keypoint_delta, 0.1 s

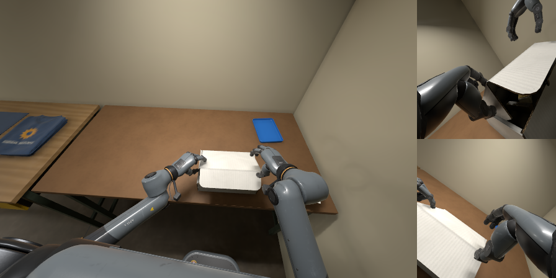R 191 513 318, -18 93 33, -8 -35 93, 64, tips 17 6 124, 27 87 125, 6 87 124, -16 87 121. L -40 602 370, 48 78 40, -49 62 -61, 26, tips 17 -17 123, 26 -76 125, 6 -44 75, -13 -40 67. Base. Head 9 49. Camera 745, 0 75 66, 100 0 0

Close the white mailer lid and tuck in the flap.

R451491501514502477522513491t500500500i500501499m500500500r500500500 L500500500502498503498504497t500500500i500503500m500500500r500500499 B500500500
